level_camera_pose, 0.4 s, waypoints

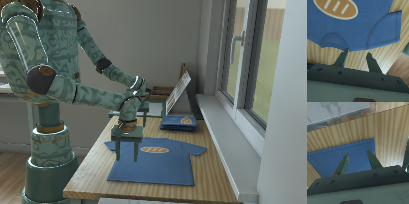R -83 458 887, -1 100 0, -100 -1 6, 54. L -63 461 1261, 0 100 0, -100 0 4, 54. Base. Camera 551, 1 26 97, 100 -4 0
R479614472499600500400499506054 L484615565500600500400500504054 B500500500

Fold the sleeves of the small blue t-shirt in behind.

R479627471499600500400499506054 L485628566500600500400500504054
